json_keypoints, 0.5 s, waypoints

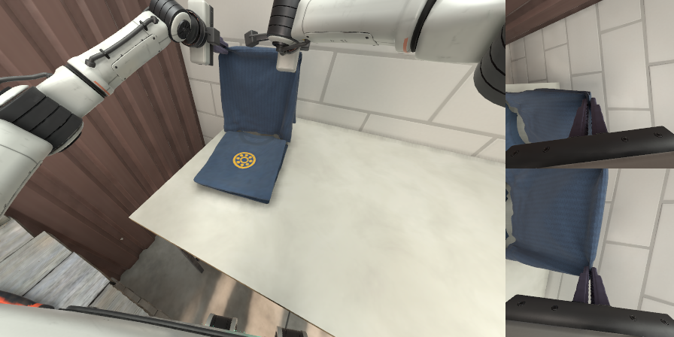R 787 -29 360, 93 -14 -35, 34 -5 94, 5. L 820 206 358, 93 -14 -35, 35 -6 94, 7. Base. Head 8 46. Camera 150 11 484, 69 10 -72, 14 -99 0
{"right": {"points": [675.3, -12.3, 401.4, 782.3, -28.0, 347.8, 791.1, -29.2, 371.6]}, "left": {"points": [709.3, 222.0, 400.8, 825.1, 204.9, 371.1, 815.6, 206.5, 345.6]}, "base": [0.0, 0.0, 0.000], "head": [0.141, 0.799]}

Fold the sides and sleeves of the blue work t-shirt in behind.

{"right": {"points": [612.9, -2.7, 393.9, 716.8, -18.2, 334.6, 726.4, -19.6, 356.8]}, "left": {"points": [646.9, 230.9, 393.5, 760.7, 214.2, 356.7, 750.1, 215.7, 332.6]}, "head": [0.142, 0.799]}
